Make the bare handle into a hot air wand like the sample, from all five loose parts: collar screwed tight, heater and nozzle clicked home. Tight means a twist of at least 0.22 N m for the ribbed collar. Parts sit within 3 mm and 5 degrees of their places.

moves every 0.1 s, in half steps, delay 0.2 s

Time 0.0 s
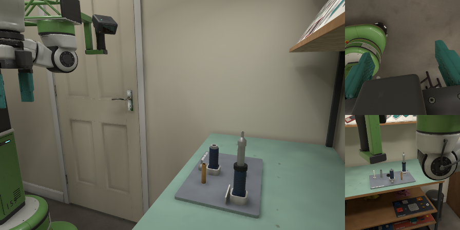C513 R404522384497600497501497400094e332470423

hold
B502500500
B509500500
B518500500
B525500500
B530500500
B535500500
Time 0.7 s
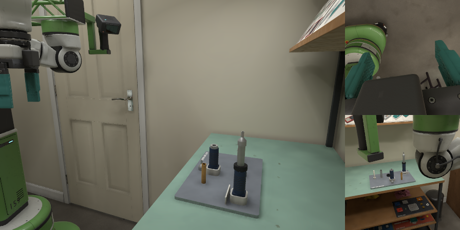C513 R411522383497600497501497400094e340470423

B538500500
B538500500
B537500500
B533500500
B528500500
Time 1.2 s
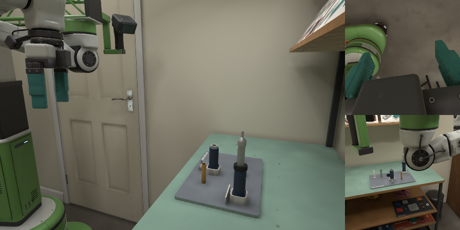C513 R431522382497600497501498400094e360470421

B521500500
B512500500
hold
hold
hold
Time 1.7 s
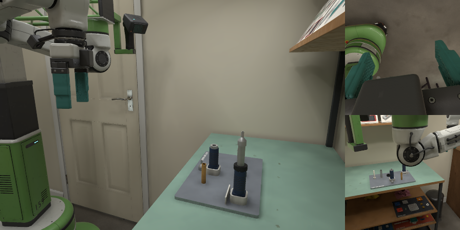C513 R441522381497600497501498400094e369470421

R511504507500486500460
R522508515498470498460
R540514527496448498460
R555518538496430497500
R568522546496414497500
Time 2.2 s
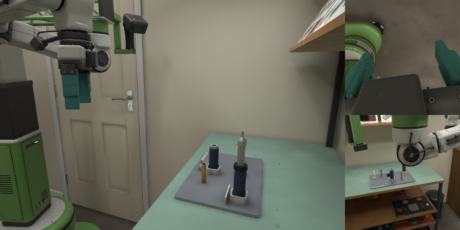C513 R445524384499600496523496403094e371471420

R573524552494406497500
R575524553493404495460
R577524553495404495460
R577526553494402497466
R577526555492402497500
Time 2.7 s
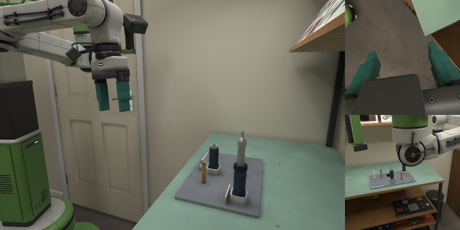C513 R464531398507599493588490453065e379478414

R575524553490402497500
R575524553488404497500
R575526553486404498500
R575526553484404498500e562526482
R575524553484404498500e563528484
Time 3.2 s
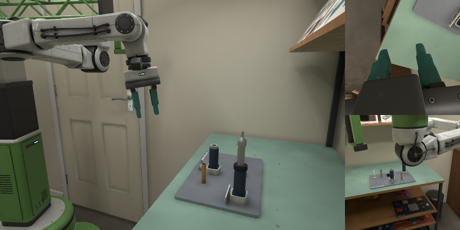C513 R485538412515599493590489542040e394484408

R575524555486402498500
R573526556486402498500
R573524554482404498500
R575524551480404498500
R575526553478406501500
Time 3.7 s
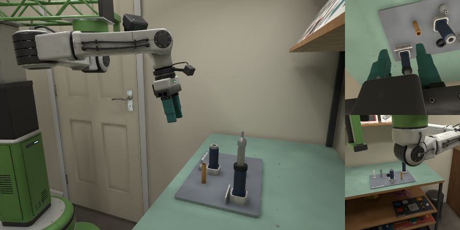C513 R505545427522597496522499597040e413490405

R573526554476406499500
R573524554476404499500
R573524552476404501500
R573524554476406501500
R573524554474406499500
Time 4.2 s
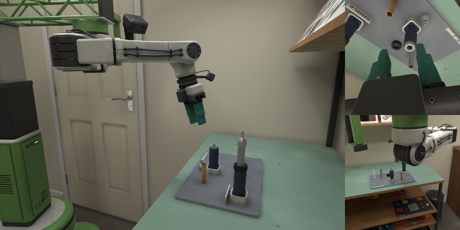C513 R525552441525597496439519577040e436491408

R573524554472406499500
R573526552470406502500
R575524551468406502500
R573524552466408502500
R573524552466408502500
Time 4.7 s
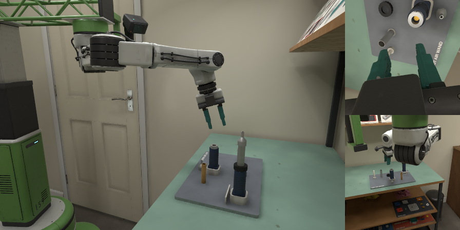C513 R545559455528596494404527496040e459492416

R575524551466408502500
R573524552468410502500
R560528543470416502500
R544532531472426503500
R524530515478446501500
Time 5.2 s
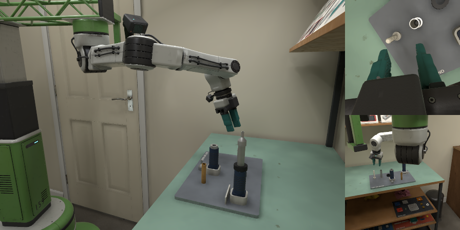C513 R564566468533594490441512420040e478492429

R509528505486466500500
R500518500492480501500e500514500
R498510500496488500500
R498504500
hold
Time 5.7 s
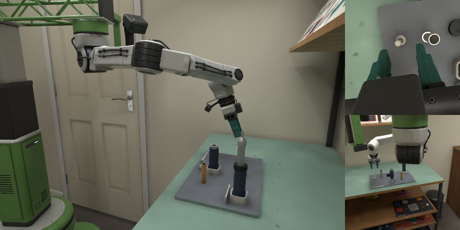C513 R567572471535593489469500405040e481495432

hold
hold
R506514501
R513532505500500500485
R515542504
R516544502
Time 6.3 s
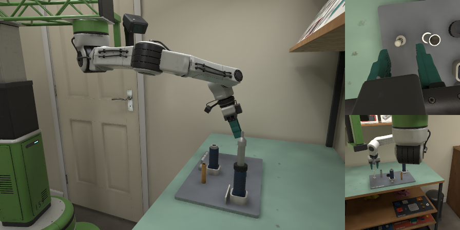C513 R568574471535593489469500405040e482497433

R518540502
R518536498498500498484
R514526496
R510518497500500500500
R506508497
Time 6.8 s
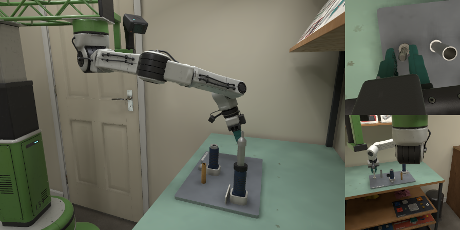C513 R572585471535593488469500405018e485504438

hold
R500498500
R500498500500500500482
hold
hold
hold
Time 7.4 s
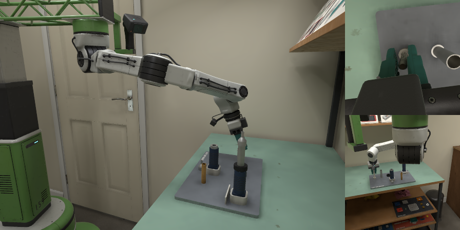C513 R574587471535593488469500405018e486505438

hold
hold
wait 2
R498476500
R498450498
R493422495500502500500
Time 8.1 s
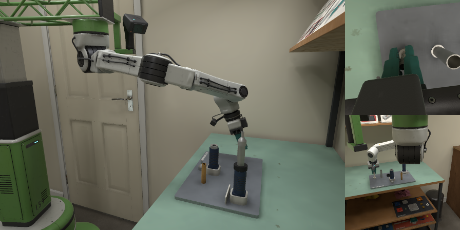C513 R574585471535593488469500405010e485504438

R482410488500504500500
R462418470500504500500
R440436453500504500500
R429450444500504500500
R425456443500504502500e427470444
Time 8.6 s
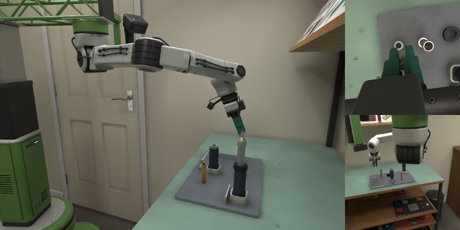C513 R566565465535593487466500406010e477490429

R422458441500506502500
R422458441
R425460443500504500500
R431470446500506500500
R455496465
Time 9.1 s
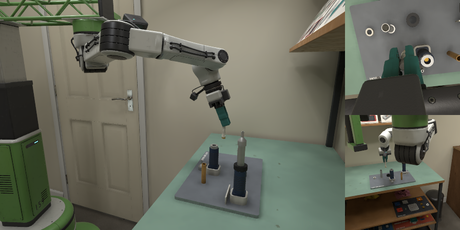C513 R545554449535593486462500407010e456481416

R480522486500502502500
R496526497
R498516498
R500506500
R500502500
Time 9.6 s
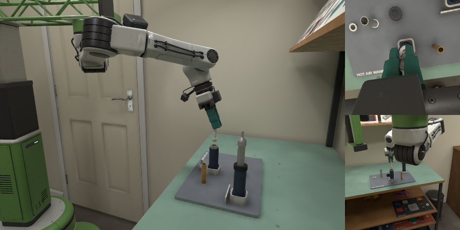C513 R539557444534593485460500408010e450482413

hold
hold
R500506500
R500514500
R500516500
R498516500
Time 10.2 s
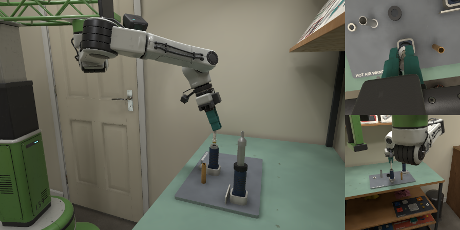C513 R539558444534593485460500408010e450483413

R498518500
R498520500
R500520500
R502518500
R502524500
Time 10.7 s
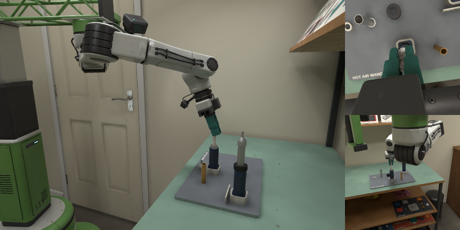C513 R539563444534593485460500408010e451485413

R502528500
hold
hold
R500518498
R498508500
R498500500
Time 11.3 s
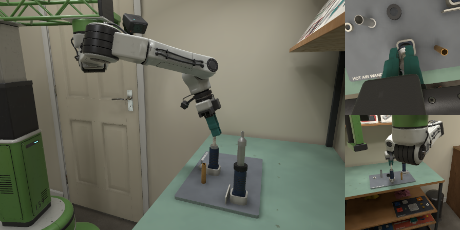C513 R539563444534593485460500408010e451485413

R498492500
hold
hold
hold
R500500500
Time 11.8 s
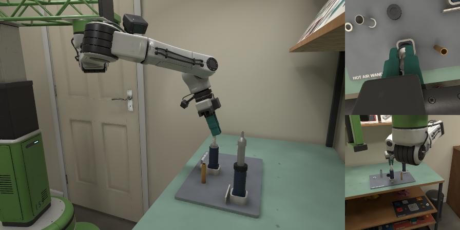C513 R539562444534593485460500408010e451485413

R500504500500500500519
hold
R498502500
hold
hold
hold
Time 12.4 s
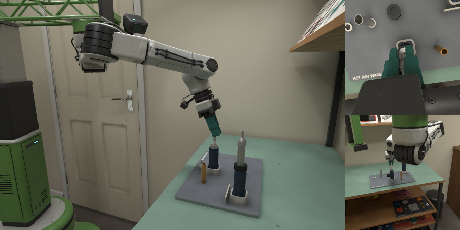C513 R539563444534593485460500408010e451485413

hold
hold
hold
hold
R500474500
R498444500500502500511
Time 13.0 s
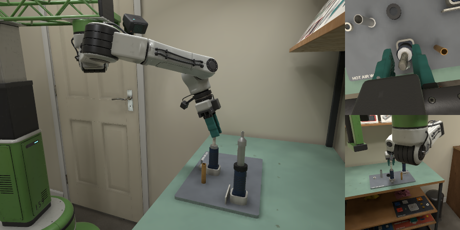C513 R539563444534593485460500408029e451485413

R491420493502510502500e486462500
R478420483502518504500
R455466465502520502500
R438526453500520502500
R435566449500518502500
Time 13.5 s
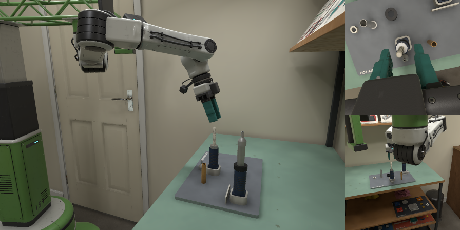C513 R534548440531593483451500413040e445476412

R442582457502516502500
R460592471502516502500
R478596485500514502500
R491578495500510502500
R496554498500508502500
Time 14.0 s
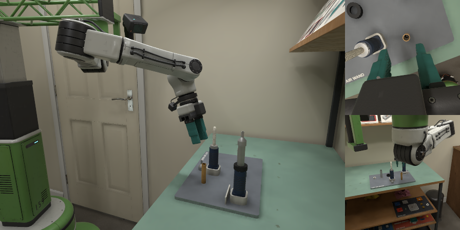C513 R522570431527594479438500421040e436487408

R500530500
R500518500500502500500
hold
hold
hold
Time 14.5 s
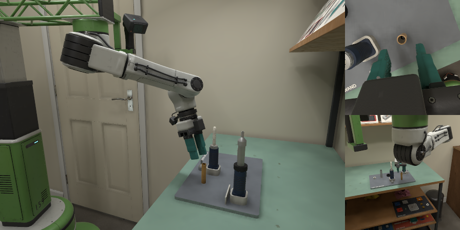C513 R521578430525594478435500424040e438492408

hold
R507518495
R517536488500500500489
R520546483
R518544484500500500482e515538506
R514536486
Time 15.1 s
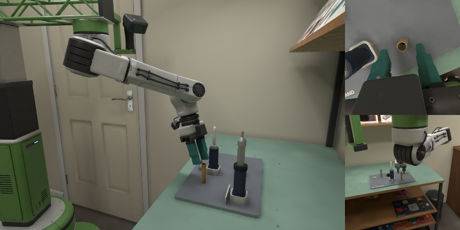C513 R524585428525594478435500424040e441496409

R511524491
R505512495
hold
hold
R500498500500500500489
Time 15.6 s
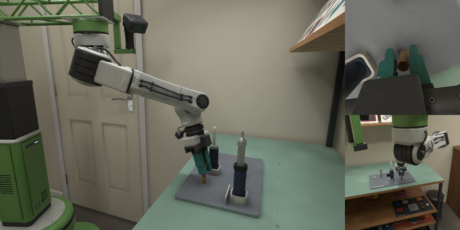C513 R527590426525594478435500424022e442501410

hold
hold
hold
hold
R498500500500500500495
hold
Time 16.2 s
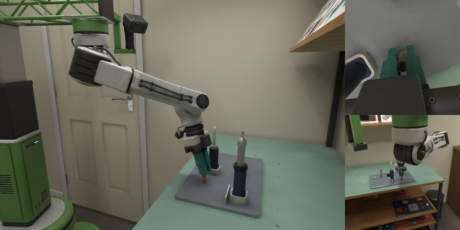C513 R527590426525594478435500424015e442501410

R500500500500500500495
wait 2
R500476500
R500450500
R500422502500496500500
R500404500500492500500
R500396502500488500500e475442495
